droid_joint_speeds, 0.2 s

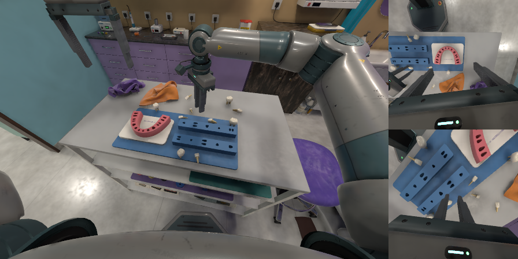R joints 99 16 -90 94 -81 92 -41, 587 1 123, -1 -1 -100, 86 50 -1, 27. L joints 113 47 -78 99 -69 115 -122, 547 297 330, 0 0 -100, 0 100 0, 128. Torso joints 655. Base. Camera 133 5 515, 63 3 -77, 5 -100 0

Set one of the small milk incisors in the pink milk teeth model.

[-0.18, -0.44, -0.13, -0.65, -0.12, -0.15, 0.94, 0.79, 0.00, 0.00, 0.00, 0.00, 0.00, 0.00, 0.01, 0.00, 0.000, 0.000, 0.000, 0.00]
